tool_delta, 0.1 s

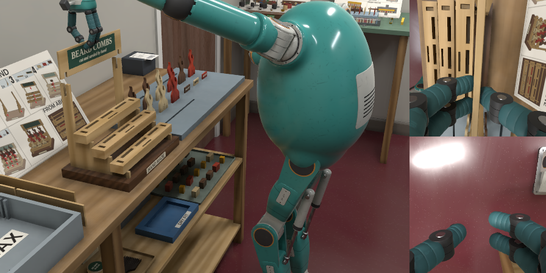R 534 1095 1981, 0 100 2, -54 2 -84, 21, tips 0 -20 146, 12 18 146, -12 18 146. L -333 366 1377, 3 100 -4, -92 4 39, 0, tips 0 8 145, 12 -9 147, -12 -9 146. Base. Camera 1586, 0 43 90, 100 1 0

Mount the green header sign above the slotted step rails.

R500500500500500500501t500500500i500500500m500500500 L501501506500499500500t500478488i500519491m500517491 B500500500
